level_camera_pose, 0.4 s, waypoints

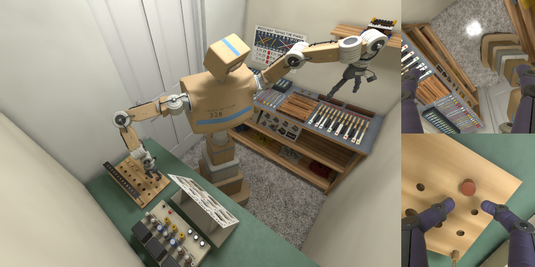R -395 1154 652, 0 100 0, 97 0 -26, 35, tips 0 -26 146, 0 25 146. L 600 580 717, 0 100 0, -95 0 -31, 126, tips 0 75 146, 0 -74 147. Base. Camera 1227, -5 74 67, 100 7 0
R401788413500600500597500474035t500500500i500500500 L650645429500600500405500469126t500500500i500500500 B500500500

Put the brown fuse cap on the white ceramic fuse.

R402789416500600500597500477035
